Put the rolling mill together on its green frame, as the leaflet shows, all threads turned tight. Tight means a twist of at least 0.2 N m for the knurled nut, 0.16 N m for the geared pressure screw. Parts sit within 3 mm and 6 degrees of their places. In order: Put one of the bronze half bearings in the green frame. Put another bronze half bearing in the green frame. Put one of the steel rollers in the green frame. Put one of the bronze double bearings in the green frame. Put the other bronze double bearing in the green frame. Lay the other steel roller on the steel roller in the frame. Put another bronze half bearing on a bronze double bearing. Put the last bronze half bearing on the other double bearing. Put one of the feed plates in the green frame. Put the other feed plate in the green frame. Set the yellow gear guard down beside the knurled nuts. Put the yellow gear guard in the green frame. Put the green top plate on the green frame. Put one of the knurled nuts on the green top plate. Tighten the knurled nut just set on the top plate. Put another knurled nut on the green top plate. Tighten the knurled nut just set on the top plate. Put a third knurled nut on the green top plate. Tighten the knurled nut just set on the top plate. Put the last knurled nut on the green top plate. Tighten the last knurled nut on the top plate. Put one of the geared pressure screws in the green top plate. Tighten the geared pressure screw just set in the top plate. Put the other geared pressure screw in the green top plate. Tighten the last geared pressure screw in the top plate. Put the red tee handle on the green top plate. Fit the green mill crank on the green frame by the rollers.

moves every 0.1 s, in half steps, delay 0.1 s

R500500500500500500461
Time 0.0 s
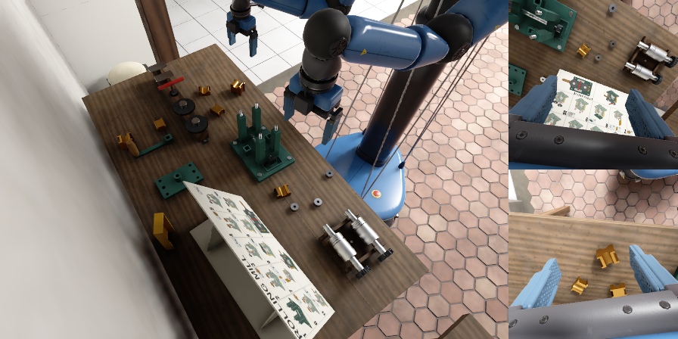C558 R487681497500600500575500434094e565638495 L528633361500600500575500434094e598598392

R501504489499484504500
R504510470498462509500
R507518452500440515500
R508522441504424520500
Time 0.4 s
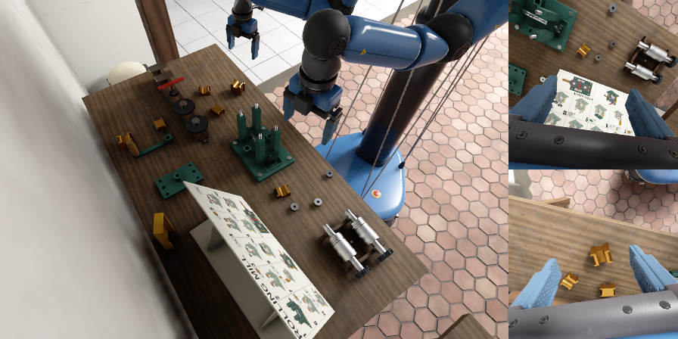C558 R487682493496600499586503450089e568639495 L528633361500600500575500434094e598598392

R509522437504416522500
R508524435507416523500
R508524435511416524500
R508524435515416523500
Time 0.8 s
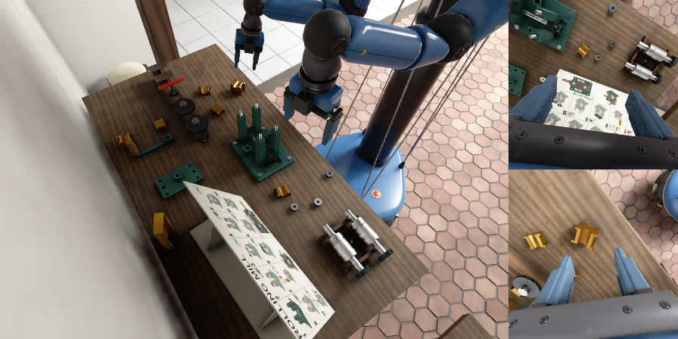C558 R489688479480598497597520511055e578640494 L528633361500600500575500434094e598598392

R508524435517416524500
R508524435520418526500
R509522437522422525500
R508522440524424524500
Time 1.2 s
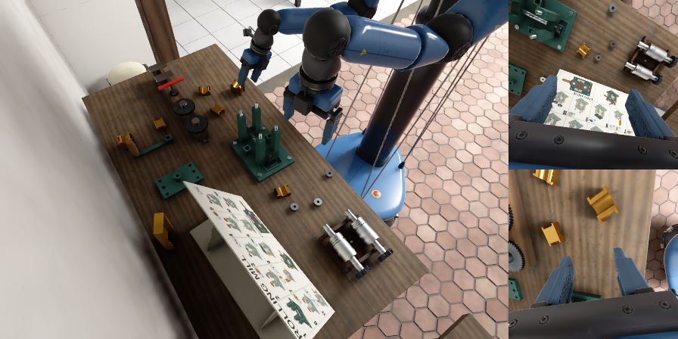C558 R491693464466594494567529569055e586641494 L528633361500600500575500434094e598598392

R506518448523436521500
R505512461520452517500
R504508476512472511500
hold
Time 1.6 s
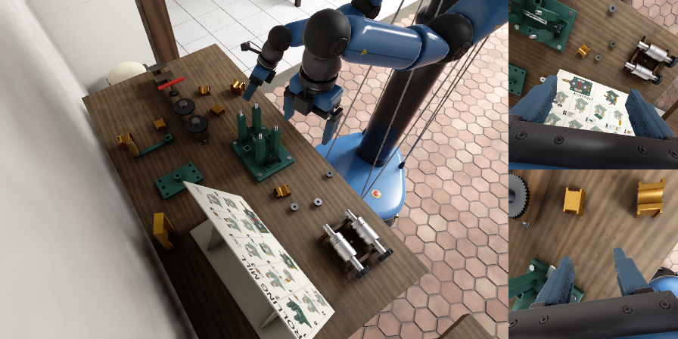C558 R492697454456589492527522594055e589641496 L528633361500600500575500434094e598598392

hold
hold
R500500500500500500500
B500499500
B503491497
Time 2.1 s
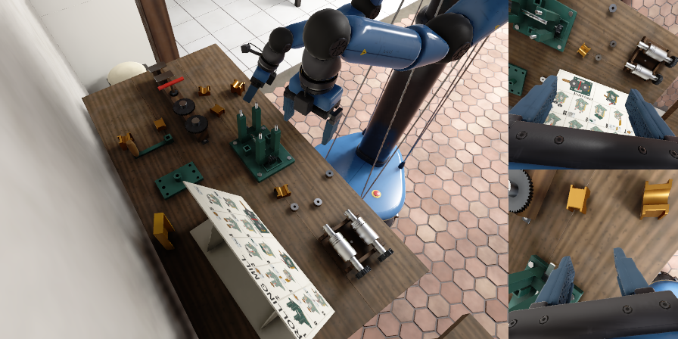C558 R492697453455589491525522594055e589641496 L528633361500600500575500434094e598598392

B507479492
B511465487
L486502508 B514455484
B517447481
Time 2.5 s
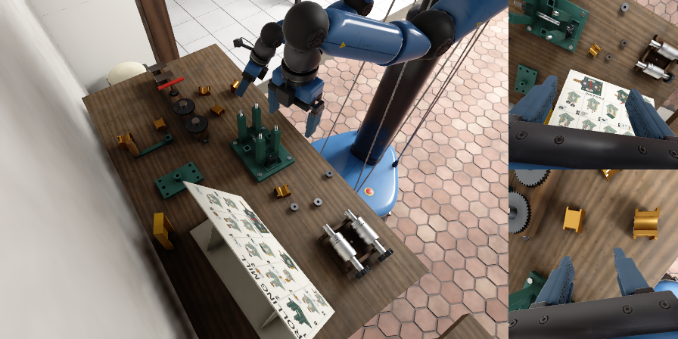C558 R483696462454589493527522594055e582641501 L516632368499600500573501432094e588599397

B518444480
B517446481
B515452483
B512462486
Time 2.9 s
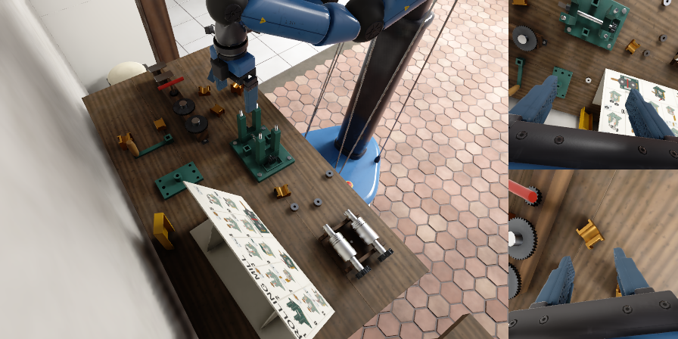C558 R457698483455589495533522592055e560641515 L484633388501600500569499427094e560598411

B508473490
B504487495
hold
hold
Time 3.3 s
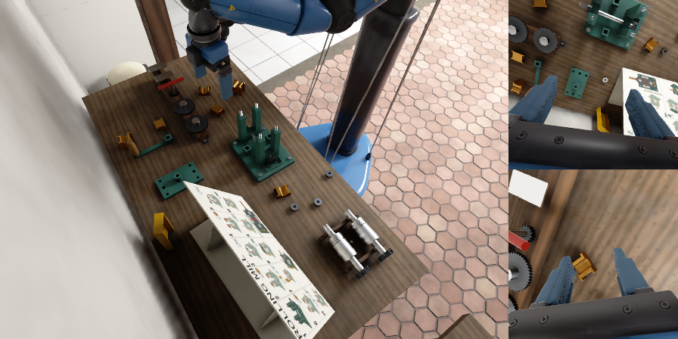C558 R448698492455589496535522591055e550641523 L473633397501600499567499426094e547598419

hold
R502498499
hold
hold
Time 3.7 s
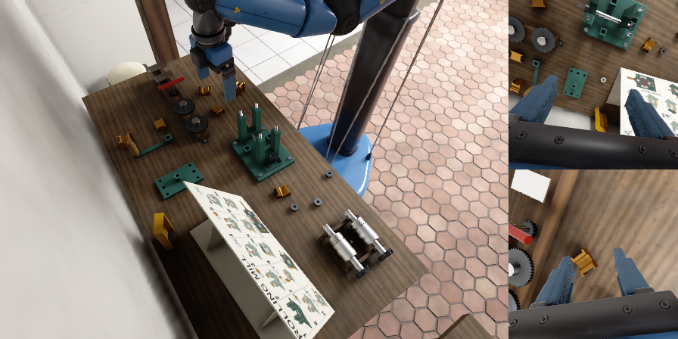C558 R450697491454589496535522591055e550641522 L475633395500600500567500426094e547598418

hold
hold
hold
R505502482508484506500
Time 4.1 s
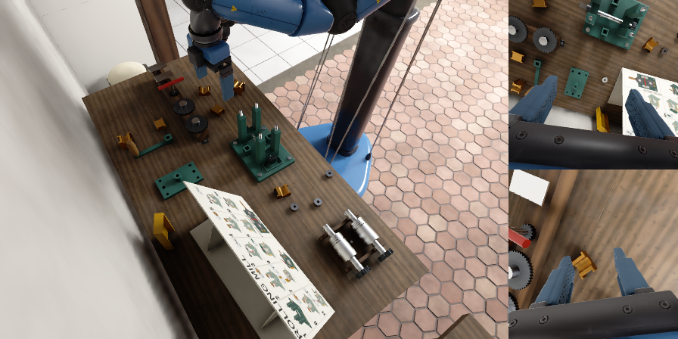C558 R449697491454589496535522591055e550641522 L474633396500600500567500426094e547598419

R505510467517466510500
R504514457523456514500
R504514455525452516500
R503512462522460512500
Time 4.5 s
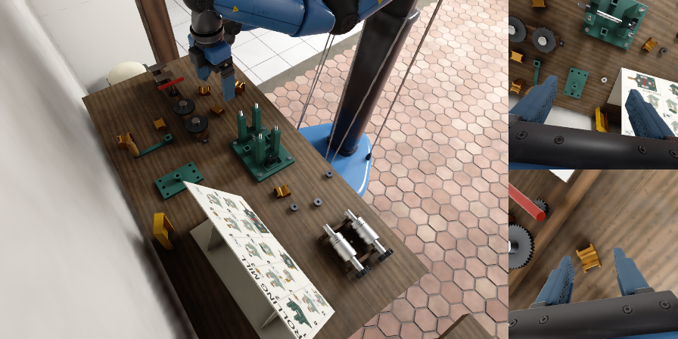C558 R450699484448585496509510599055e551641523 L474633396500600500567500426094e547598418

R502506472517472510500
R502502485508486506500
hold
R502500499
